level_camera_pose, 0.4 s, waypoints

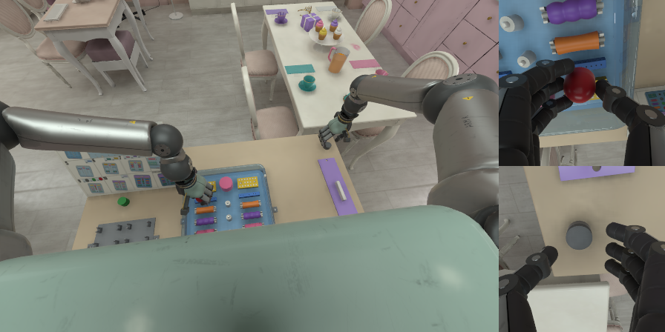R 392 720 521, -1 100 0, -99 -1 -12, 53, tips 0 -36 145, 23 34 147, 0 34 147, -23 34 147. L -184 641 211, 0 100 -1, -100 0 10, 30, tips 0 22 144, 23 -17 145, 0 -26 147, -23 -16 145. Base. Camera 780, 0 89 47, 100 0 0
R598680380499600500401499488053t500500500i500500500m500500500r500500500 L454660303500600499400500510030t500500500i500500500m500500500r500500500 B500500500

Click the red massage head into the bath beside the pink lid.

R598680380499600500401499488052 L476665303500600499400501509015t500494498i500501500m500511497r500501500
